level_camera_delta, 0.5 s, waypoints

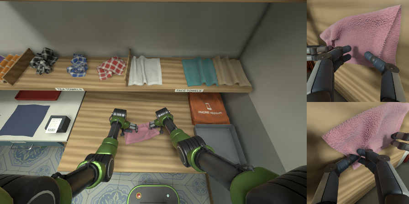R -9 980 463, -56 83 5, -82 -55 -15, 0, tips 0 -7 143, 12 6 144, -12 5 146. L -147 966 427, 52 85 -1, -85 52 0, 31, tips 0 25 145, 12 -24 147, -12 -23 146. Base. Head 0 54. Camera 1002, 0 81 58, 100 0 0

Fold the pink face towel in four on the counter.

R500502500500500500500t500528482i500479488m500475486 L482501502500500500501t500501500i500500500m500499500 B500500500 E500500
